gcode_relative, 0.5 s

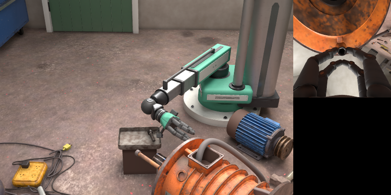R 248 742 307, -72 67 -15, -48 -65 -59, 16, tips 19 -16 145, 18 17 146, -18 5 144, -18 -5 144. Camera 349 1907 1184, 6 -86 -51, -100 -6 -1

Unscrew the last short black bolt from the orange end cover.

G91 G1 X-3.0 Y-6.4 Z-14.9 A42.0 B-40.3 C-5.5 S1.8
